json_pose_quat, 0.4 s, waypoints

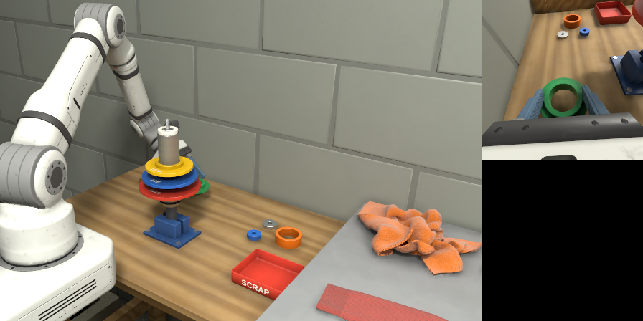R 569 19 65, 2 -79 -62, -100 -3 1, 66. Camera -396 -773 643, 77 50 -38, 55 -83 2
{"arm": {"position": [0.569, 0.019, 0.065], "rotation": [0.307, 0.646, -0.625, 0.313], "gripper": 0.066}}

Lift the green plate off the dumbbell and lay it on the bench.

{"arm": {"position": [0.568, 0.019, 0.036], "rotation": [0.306, 0.648, -0.623, 0.314], "gripper": 0.056}}
